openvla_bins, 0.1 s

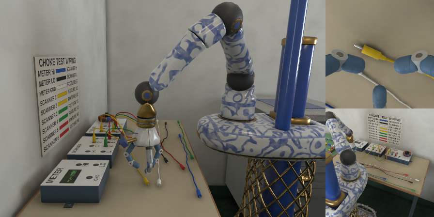R -57 198 809, -4 97 24, -30 -24 93, 38, tips 0 -28 133, 23 13 132, -24 13 132. Base. Camera 1210, 3 -98 -21

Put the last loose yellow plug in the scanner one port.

128 129 128 128 128 128 70 128 128 128 128 128 128 128 128 128 128 128 128
